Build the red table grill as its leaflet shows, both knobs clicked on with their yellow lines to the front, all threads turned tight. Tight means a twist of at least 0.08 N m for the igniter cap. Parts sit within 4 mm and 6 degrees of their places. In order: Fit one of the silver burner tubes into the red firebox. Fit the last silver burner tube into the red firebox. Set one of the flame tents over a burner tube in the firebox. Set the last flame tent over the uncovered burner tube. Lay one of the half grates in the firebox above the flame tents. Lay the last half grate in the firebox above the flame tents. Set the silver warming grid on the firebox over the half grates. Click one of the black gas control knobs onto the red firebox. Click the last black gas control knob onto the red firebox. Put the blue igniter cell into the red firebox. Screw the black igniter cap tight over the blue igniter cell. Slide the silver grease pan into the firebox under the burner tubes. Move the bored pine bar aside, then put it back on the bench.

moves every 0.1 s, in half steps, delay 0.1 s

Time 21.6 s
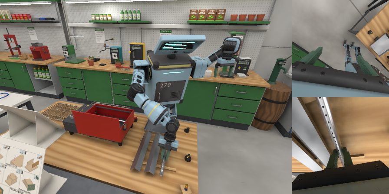C528 R529684402480594473596513474018e485603461 L644592511500600500403500477110e681549577

R484432509500494500500
R463418523502484501500e434438511
R444414537502474501500e408432522
R428418545501466498500
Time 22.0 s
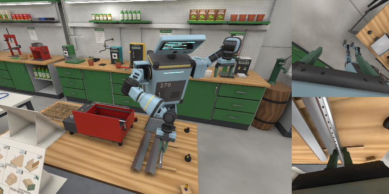C528 R523669405482594471598514483018e476593462 L644592511500600500403500477110e681549577

R420426550503462499500
R415434551502460501500
R412440551502458501500
R408446553503456499500
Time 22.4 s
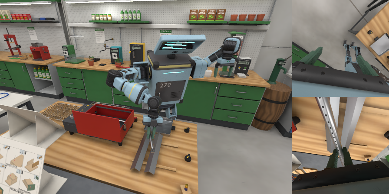C528 R506654416490594467598514511018e451583472 L644592511500600500403500477110e681549577

R406450557501456498500
R404458556500456500500
R402464554502454501500
R400470555502454501500
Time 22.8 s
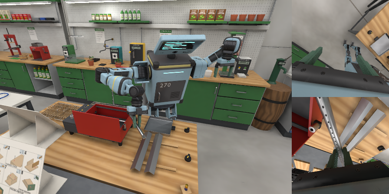C528 R485643428502594466589514543018e426584492 L643592511500600500403500477110e681549577

R398474554500454500500
R396482553500452500500
R394490553502450501500
R393502551502450501500e475556597
